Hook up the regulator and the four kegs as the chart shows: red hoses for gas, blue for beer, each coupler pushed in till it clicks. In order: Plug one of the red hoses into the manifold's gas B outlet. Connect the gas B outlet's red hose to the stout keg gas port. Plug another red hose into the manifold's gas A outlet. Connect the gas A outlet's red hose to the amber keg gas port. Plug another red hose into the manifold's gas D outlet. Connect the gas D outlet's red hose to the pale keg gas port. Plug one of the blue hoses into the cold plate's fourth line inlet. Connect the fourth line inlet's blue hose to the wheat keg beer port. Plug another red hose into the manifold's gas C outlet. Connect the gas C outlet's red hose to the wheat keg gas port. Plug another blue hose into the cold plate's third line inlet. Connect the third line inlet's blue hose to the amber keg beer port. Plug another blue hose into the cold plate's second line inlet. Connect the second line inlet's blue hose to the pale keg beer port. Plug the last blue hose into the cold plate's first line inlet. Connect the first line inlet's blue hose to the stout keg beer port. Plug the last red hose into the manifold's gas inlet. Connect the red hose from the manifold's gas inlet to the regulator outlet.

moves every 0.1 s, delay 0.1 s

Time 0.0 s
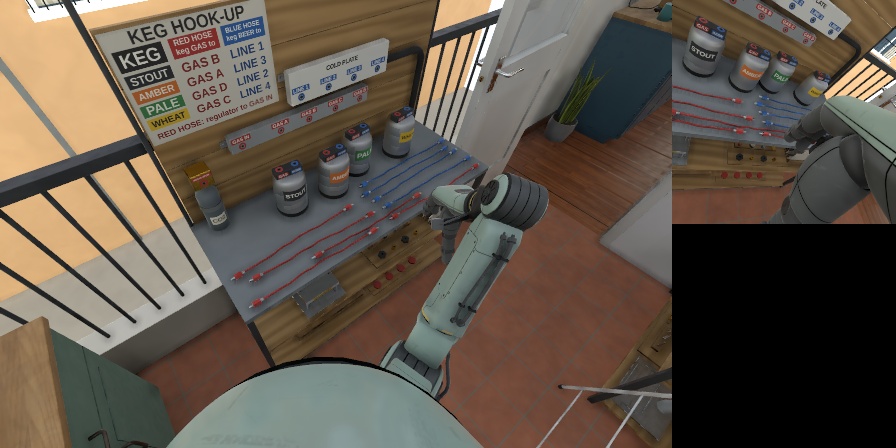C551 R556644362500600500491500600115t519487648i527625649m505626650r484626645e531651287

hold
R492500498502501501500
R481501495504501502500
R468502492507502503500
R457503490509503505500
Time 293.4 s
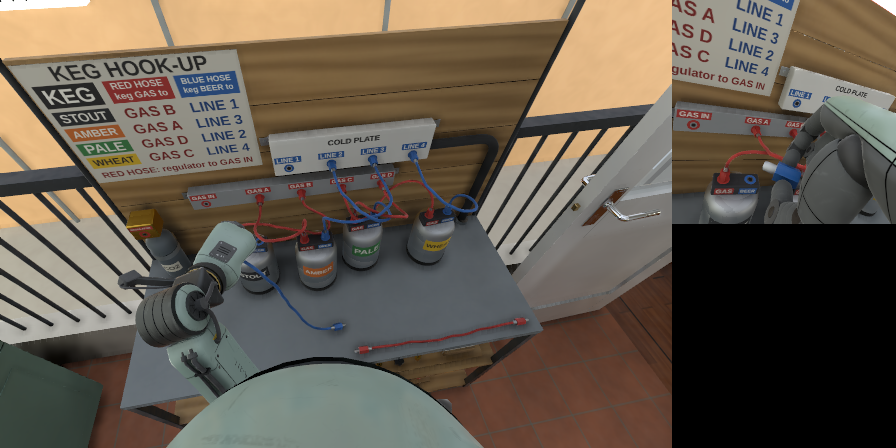C551 R440640346482589542540468586005t522538629i524570629m508554575r486551567e487665255

R467467512511510496500
R472473513511512496500
R492492513508513497500
R516516514503515498500
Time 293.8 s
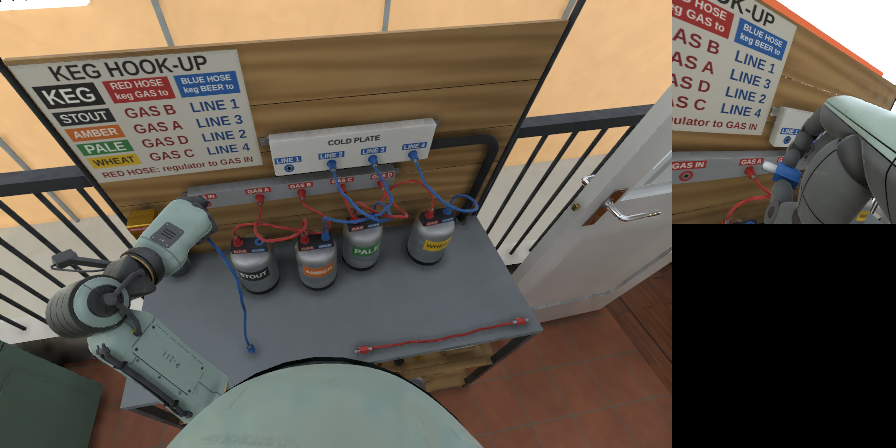C551 R428627352496581558552452571005t522538629i524570629m508554575r486551567e468660263

R532527516501516500500
R537528518501517500500
R536523520500518500500
R533517523499518500500
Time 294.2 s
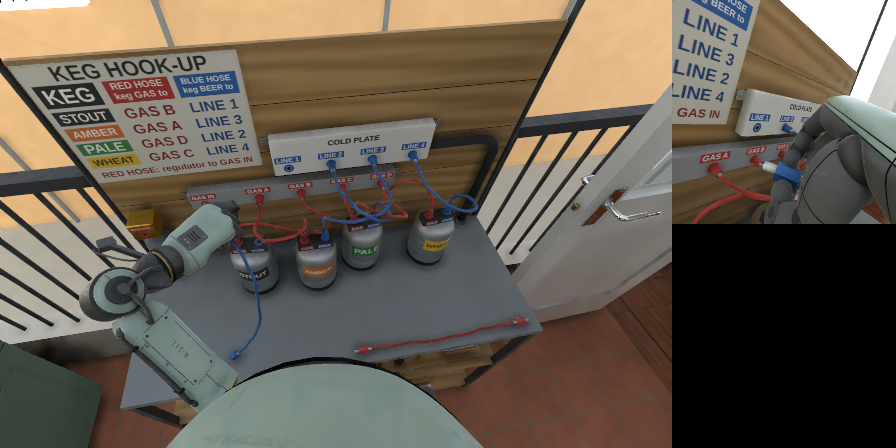C551 R441638359512580559567450555005t522538629i524570629m508554575r486551567e471661264

R532511525499518500500
R533507526500518500500
R533506526500518500500
R533505527500518500500
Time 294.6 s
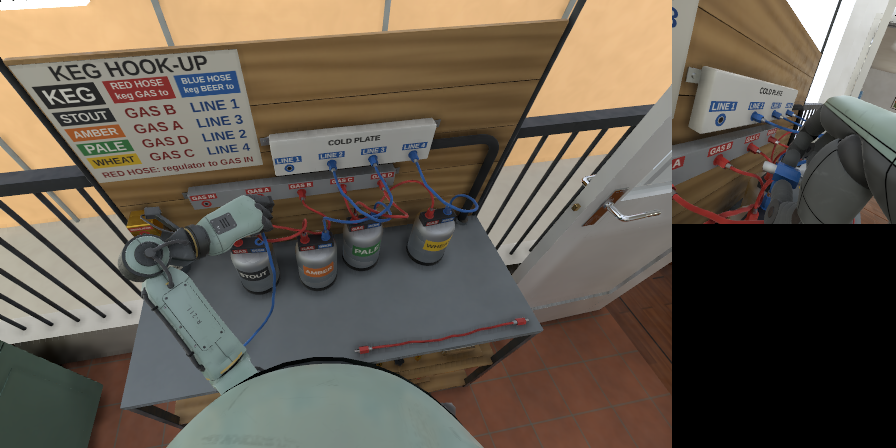C551 R457643370527580553580451534005t522538629i524570629m508554575r486551567e470659272

R531505531499517502500
R528505535499514506500
R521504537499510510500
R513502537499505511500
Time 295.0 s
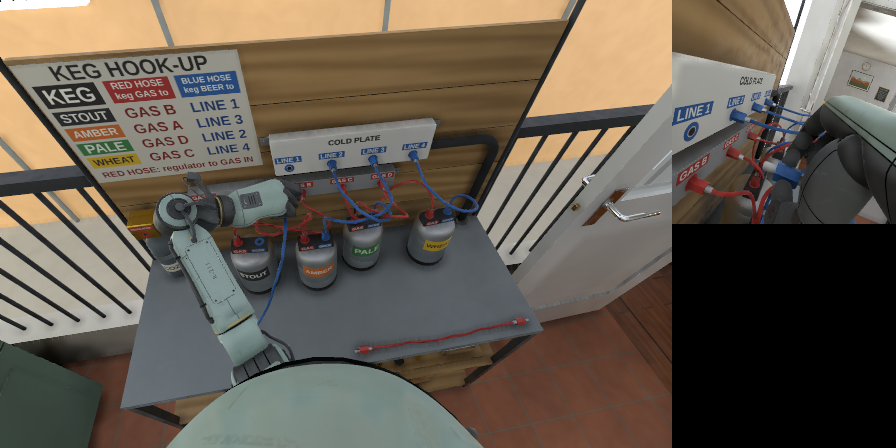C551 R471645385534583545589456514005t522538629i524570629m508554575r486551567e469653285

R505500533500502508500
R500500527500501505500
R498499516
hold
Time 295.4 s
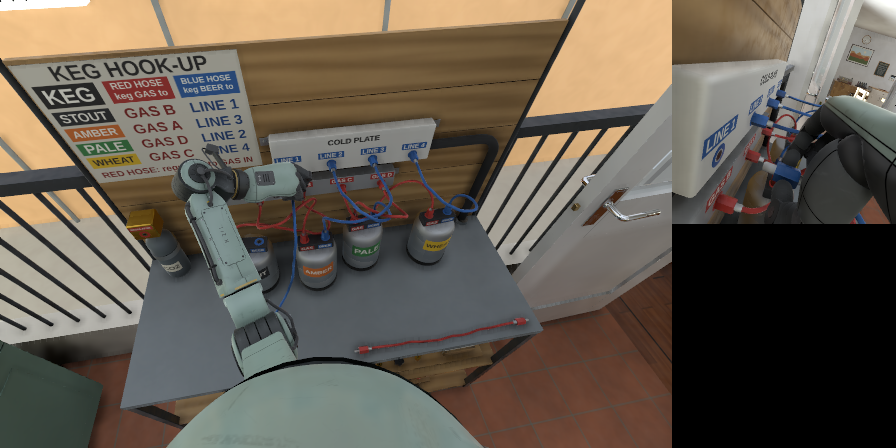C551 R472646398527587542594466510005t522538629i524570629m508554575r486551567e467645298

R500500500i501492497
Rt502508496i501495499
Rt502506497i500497500
hold
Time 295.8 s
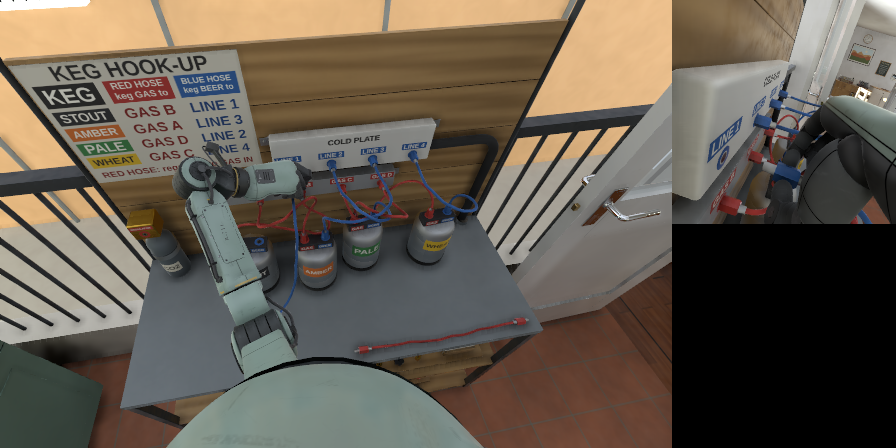C551 R472646399526587543593466511006t522538629i524571630m508554575r486551567e467645299

hold
hold
hold
hold
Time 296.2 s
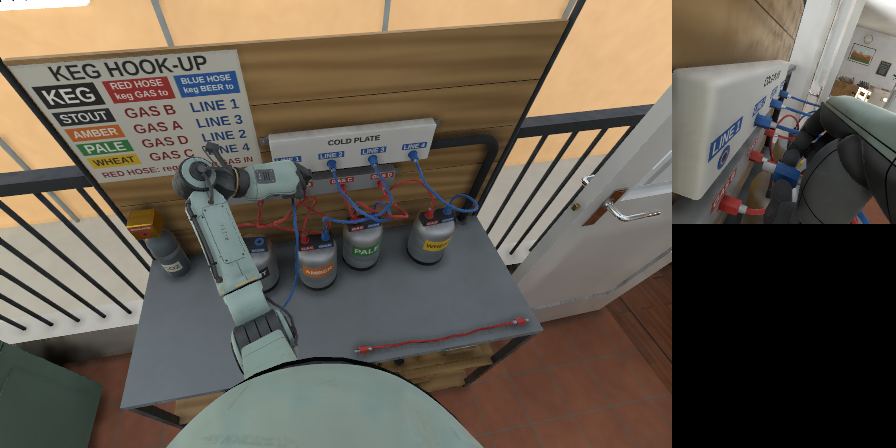C551 R472646399526587543593466511006t523538628i524572630m508554575r486551567e467645299

hold
hold
hold
hold
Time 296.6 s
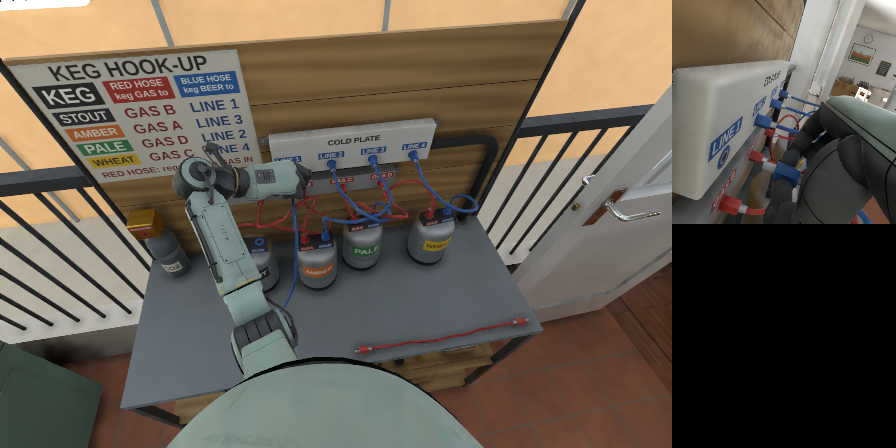C551 R472646398526587543593466511006t523538628i524572630m508554575r486551567e467645299

hold
R497501511500497500500
R495502522500494500500
R495502523500495500500i501494498
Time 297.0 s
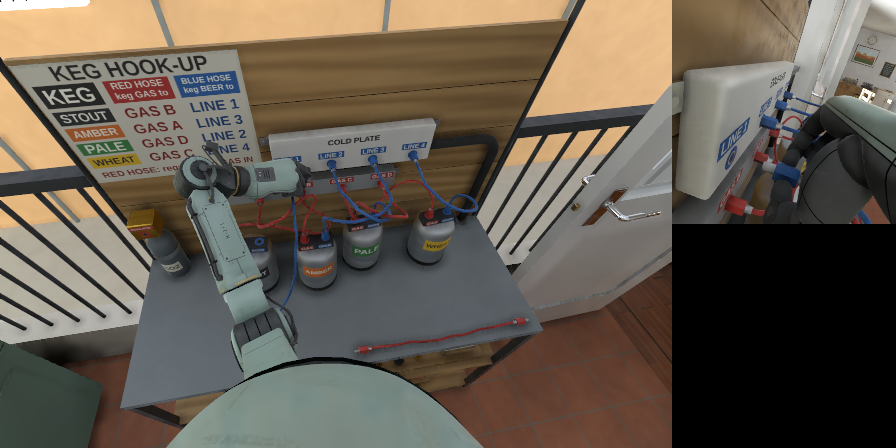C551 R471646402525587543593466514006t523538628i524572630m508554575r486551567e467644300

R496501519501497500500t501507497i501493497
R497501513501498500500t501509497i502492496
R498500508t501508497i501493497
R499500505504500501500t501506498i501495498
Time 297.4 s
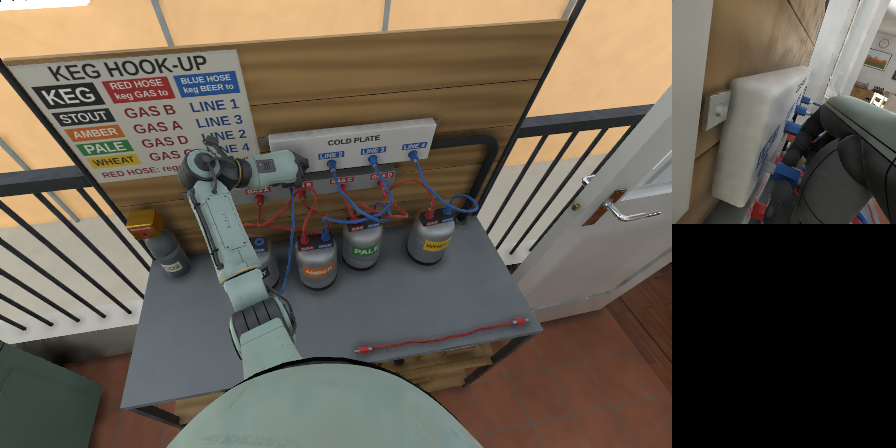C551 R469647409523586545592466518006t523538628i524571630m508554575r486551567e467641303

R499500504507500502500t501505498
R499500503506499501500t501506498
Rt502507497i501494497
Rt502509496i501492496
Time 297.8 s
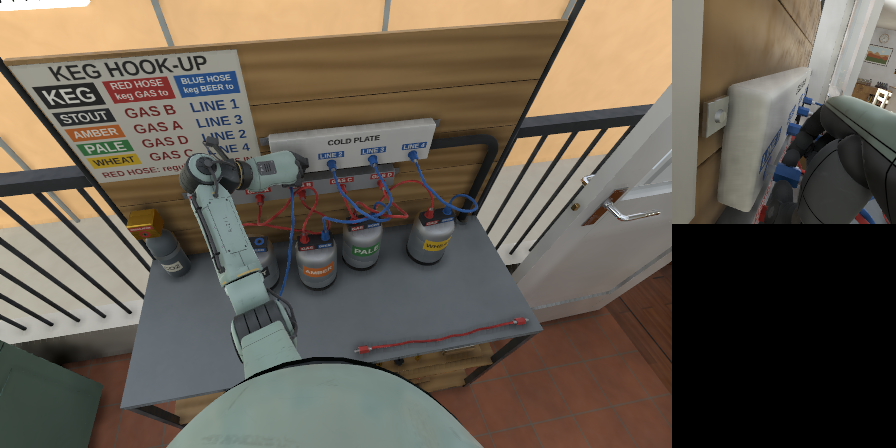C551 R469647411522583551593466516006t522538629i524571630m508554575r486551567e467642303

Rt502510496i501491496
Rt503511496i502490496
Rt503512495i502489495
hold
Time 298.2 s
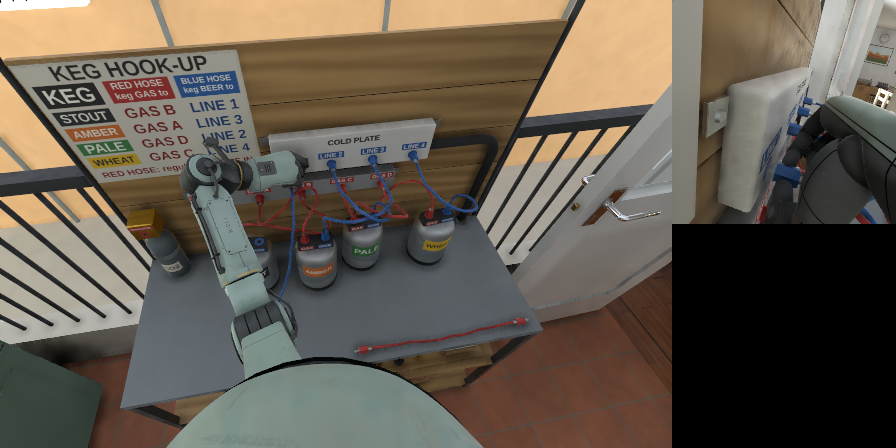C551 R469647411522583551593466516005t522538628i524571630m508554575r486551567e467642302

R499500502t503517492i503485492m500500501
R498501504501500501500t504520490i504483490
R498501507502500501500t504521490i504482490
R497500508502501500500
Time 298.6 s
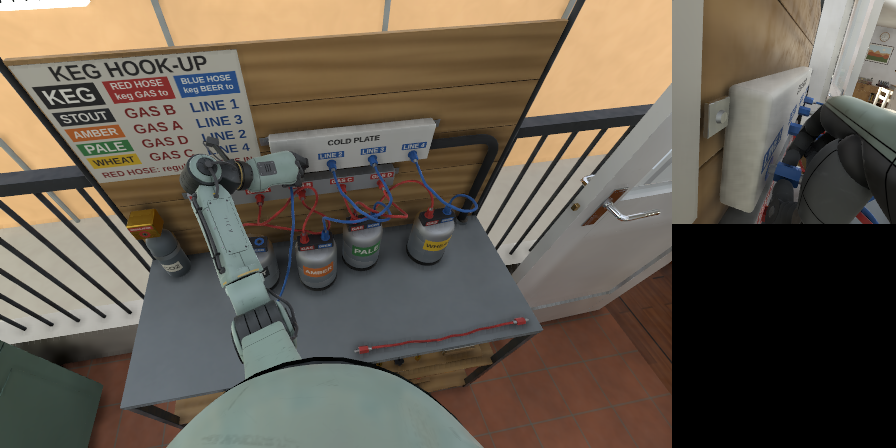C551 R469647412521583552593467515004t522539628i524570629m508554576r486551567e467642302

R496500508501502500500m500500499
R496500509501502500500t504520490
R496501509501502500500
R495501508
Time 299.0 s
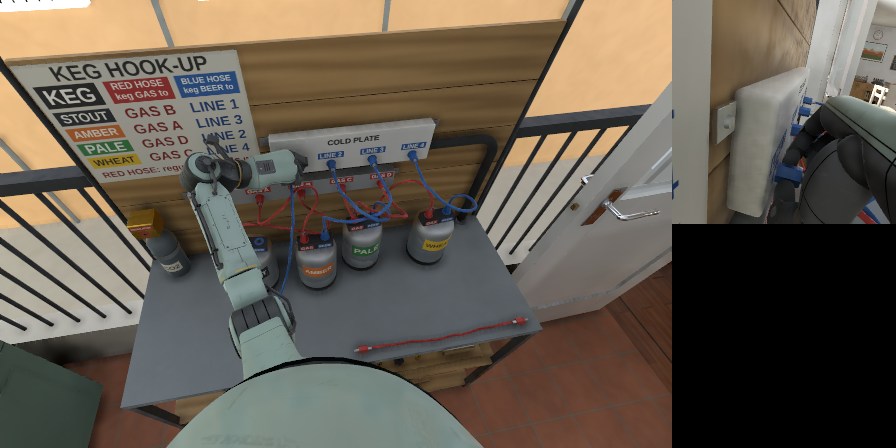C551 R468647414523581553594466511004t520539628i524570629m508554576r486551567e466641305

R496501504
R497501502499498500500
R498500500
R499500497499498499500
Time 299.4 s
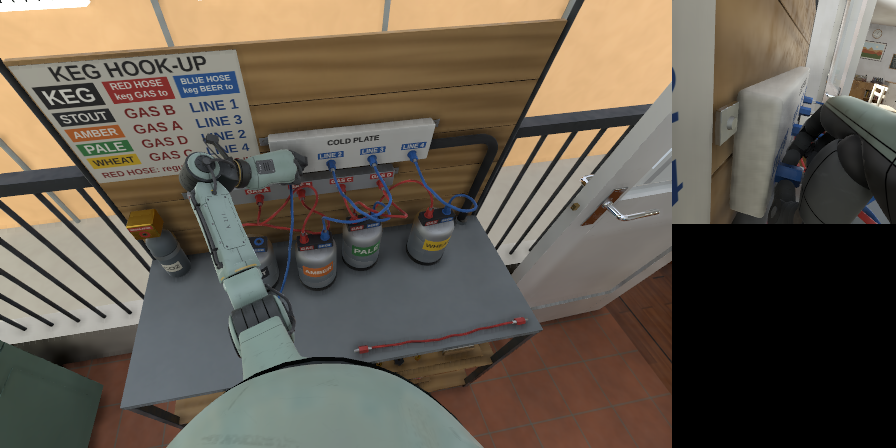C551 R468647414522582553594467512004t520539628i524570629m508554575r486551567e466640304

R500500497499498499500
R499500497
R499500497
hold
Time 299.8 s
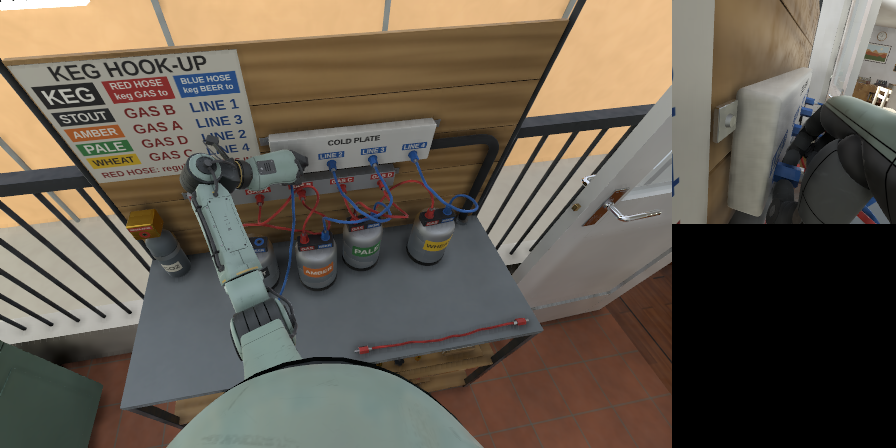C551 R469647413522582553593466514004t521539629i524570629m508554575r486551567e467642303

R500500498
hold
Rt504521489i504481491
Rt503517491i503486493m500499502r500500502
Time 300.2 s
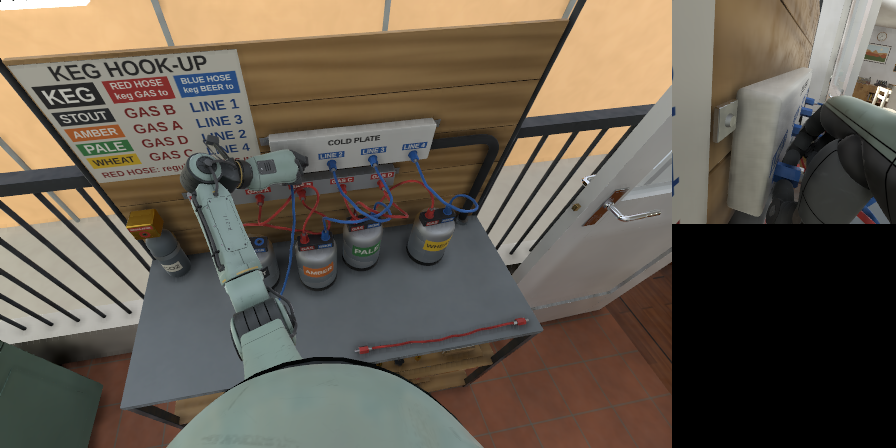C551 R469647413522582553593466514004t521539629i524570629m508554575r486551567e467641303

Rt502506498i501497498m500498508r500499506
Rt501496502i499508501m500500510r500497511
Rt500494500i498510501m500501509
Rt500494499i497510501m500500507r500499508
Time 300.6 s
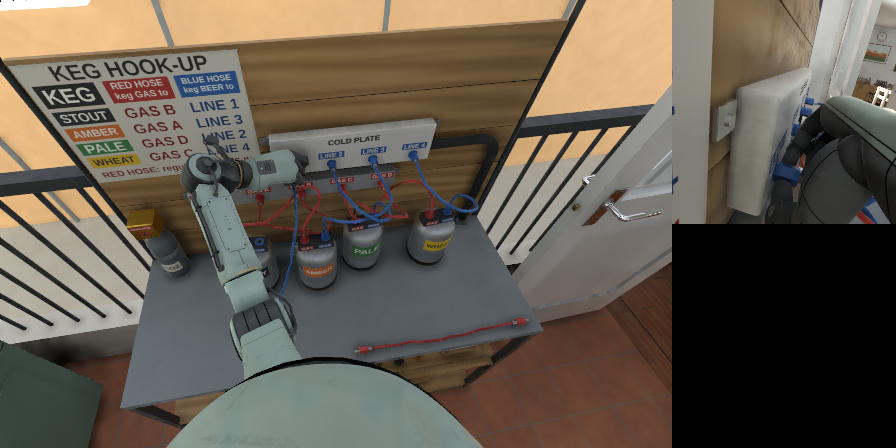C551 R469647413522582553593466514007t522537630i524574630m508553584r487549575e467642303

Rt500496499i499505501m500499505r500500505
Rt500499500i500501500m499499505r500500504
Ri500498500
Rm499501504
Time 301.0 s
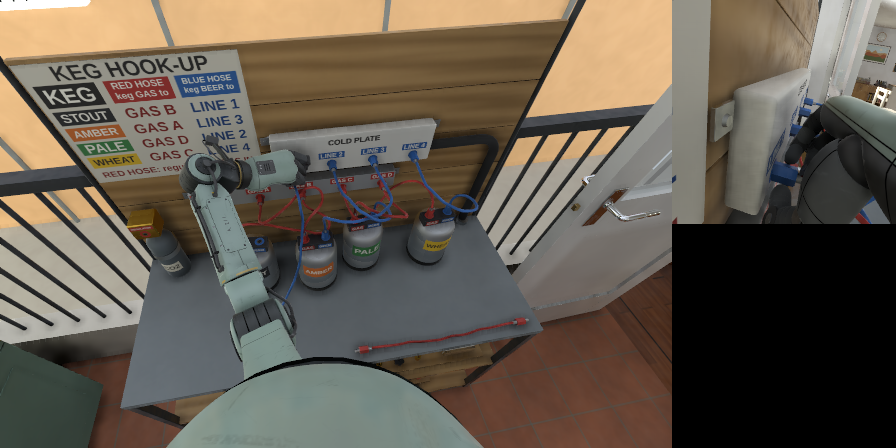C551 R469647412522582553593466514014t522533629i523581631m508552588r487548582e467642303

Ri500499500
Rr500500499
hold
R499494498m501502503
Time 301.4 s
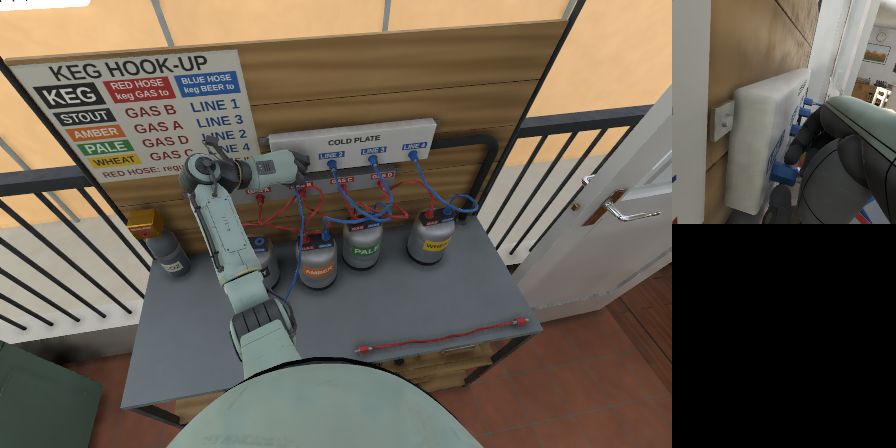C551 R469647412522582553593466514014t522533629i523580631m507552589r487548582e467642303

R495483494r500500499
R493474486m500501500
R492471476m500499498r500500499
R495474465499498499500
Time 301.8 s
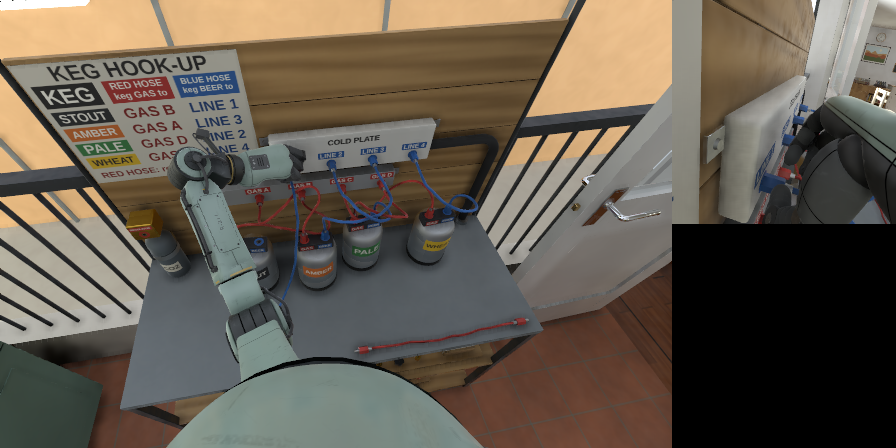C551 R466638407522582553593466514015t522533629i523580631m508553592r487548580e465641302

R500480457497496497500
R506489454494493494500
R509498452491490491500
R511502452490488489500
